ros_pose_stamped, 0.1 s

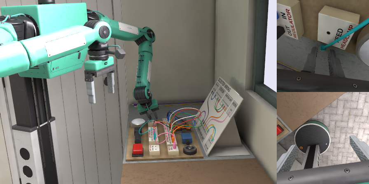R 455 -243 376, 0 0 -100, 1 -100 0, 110. L 322 470 22, 7 54 -84, -90 -34 -29, 24. Base. Camera 1026 -1108 671, -43 86 -27, 90 44 -5
right_pose: {position: {x: 0.4550, y: -0.2429, z: 0.3761}, orientation: {x: 1.000, y: 0.005, z: -0.002, w: 0.000}}
right_gripper: {position: 0.1100}
left_pose: {position: {x: 0.3217, y: 0.4695, z: 0.0225}, orientation: {x: -0.808, y: 0.517, z: 0.122, w: 0.255}}
left_gripper: {position: 0.0236}
base: {forward: 0.0000, left: 0.0000, turn_left: 0.000}

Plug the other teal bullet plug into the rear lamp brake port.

right_pose: {position: {x: 0.4565, y: -0.2435, z: 0.3754}, orientation: {x: 1.000, y: 0.005, z: -0.002, w: 0.000}}
left_pose: {position: {x: 0.3241, y: 0.4718, z: 0.0175}, orientation: {x: -0.808, y: 0.517, z: 0.121, w: 0.255}}
base: {forward: 0.0000, left: 0.0000, turn_left: 0.001}
